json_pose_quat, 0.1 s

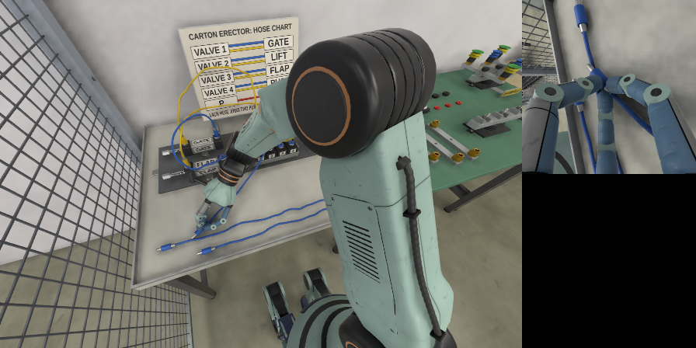R 309 282 18, -41 61 -68, 39 -56 -73, 8, tips 0 -17 147, 9 0 144, -9 0 144. Base. Head -17 53. Camera 52 188 553, 58 -18 -80, -29 -96 0
{"arm": {"position": [0.309, 0.282, 0.018], "rotation": [0.381, -0.877, -0.269, 0.115], "gripper": 0.008, "thumb": [0.000, -0.017, 0.147], "index": [0.009, 0.000, 0.144], "middle": [-0.009, 0.000, 0.144]}, "base": [0.000, 0.000, 0.000], "head": [-0.297, 0.923]}

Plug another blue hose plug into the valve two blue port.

{"arm": {"position": [0.309, 0.282, 0.023], "gripper": 0.007, "thumb": [0.000, -0.018, 0.147], "index": [-0.007, -0.004, 0.135], "middle": [0.009, -0.001, 0.134]}}
